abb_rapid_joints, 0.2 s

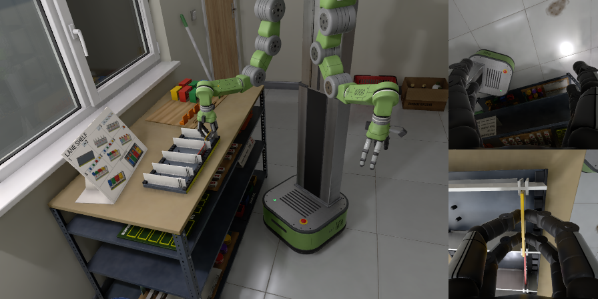R joints -3 6 21 75 133 124 13, 525 -191 75, 4 -6 -100, -58 81 -7, 0, tips 19 -6 146, 18 8 146, -18 7 146, -18 -6 146. L joints 69 -26 64 74 121 147 -113, 212 528 167, 0 0 -100, 97 26 0, 126, tips 18 74 147, 18 -74 147, -18 -74 147, -18 74 147. Torso joints 831. Base. Camera 1222 1087 957, -43 -71 -56, -81 58 -10
T_ROB_R: MoveAbsJ [-2.7,6.5,20.7,75.0,133.0,124.4,13.3], vmax, fine, tool0;
T_ROB_R: g_MoveTo 0.0;
T_ROB_R: Set_thumb [18.7,-6.3,145.6];
T_ROB_R: Set_index [18.4,7.6,146.1];
T_ROB_R: Set_middle [-18.4,7.4,146.2];
T_ROB_R: Set_ring [-18.4,-6.5,145.9];
T_ROB_L: MoveAbsJ [68.5,-26.0,64.2,74.2,121.0,146.8,-112.6], vmax, fine, tool0;
T_ROB_L: g_MoveTo 126.1;
T_ROB_L: Set_thumb [18.4,74.0,146.6];
T_ROB_L: Set_index [18.4,-74.1,146.5];
T_ROB_L: Set_middle [-18.4,-74.1,146.5];
T_ROB_L: Set_ring [-18.4,74.1,146.5];
Set_torso [831.5];
Set_base [0.0,0.0,0.0];

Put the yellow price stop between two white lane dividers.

T_ROB_R: MoveAbsJ [-2.7,6.8,19.9,74.7,133.9,123.0,14.2], vmax, fine, tool0;
T_ROB_R: Set_thumb [18.7,7.4,138.4];
T_ROB_R: Set_index [18.4,-14.1,134.8];
T_ROB_R: Set_middle [-18.4,-14.4,133.8];
T_ROB_R: Set_ring [-18.4,14.7,134.6];
Set_base [0.1,-0.1,0.0];
